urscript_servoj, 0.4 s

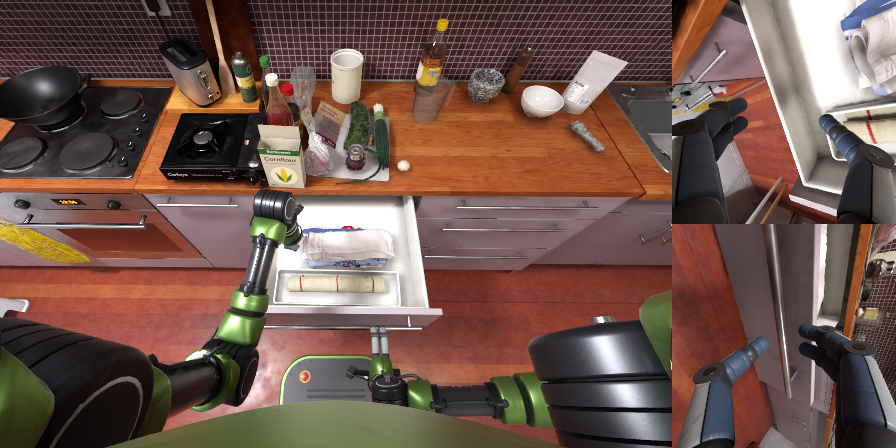R joints -92 -40 118 -18 -79 96, 227 -111 833, 84 -2 -54, 54 -1 84, 32, tips 0 -25 146, 12 24 147, -12 24 147. L joints -12 2 106 8 -108 74, 499 183 907, 31 44 -84, -41 -74 -54, 79, tips 0 49 146, 12 -48 147, -12 -48 147. Torso joints 693. Base. Head 0 60. Camera 99 -1 1682, 50 0 -87, 0 -100 0
servoj([-1.6011, -0.6996, 2.0536, -0.3065, -1.3810, 1.6820]) # right
rq_move(190) # right
set_thumb([0.000, -0.025, 0.146]) # right
set_index([0.012, 0.024, 0.147]) # right
set_middle([-0.012, 0.024, 0.147]) # right
servoj([-0.2172, 0.0342, 1.8554, 0.1465, -1.8820, 1.2974]) # left
rq_move(94) # left
set_thumb([0.000, 0.049, 0.146]) # left
set_index([0.012, -0.048, 0.147]) # left
set_middle([-0.012, -0.048, 0.147]) # left
set_torso([0.693])
set_base([0.000, 0.000, 0.0000])
set_head([-0.0006, 1.0495])

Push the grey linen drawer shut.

servoj([-1.5809, -0.6926, 2.0222, -0.3350, -1.3529, 1.6767]) # right
rq_move(189) # right
servoj([-0.3070, -0.0823, 1.9595, -0.0919, -1.8232, 1.1071]) # left
rq_move(93) # left
set_head([0.0006, 1.0493])
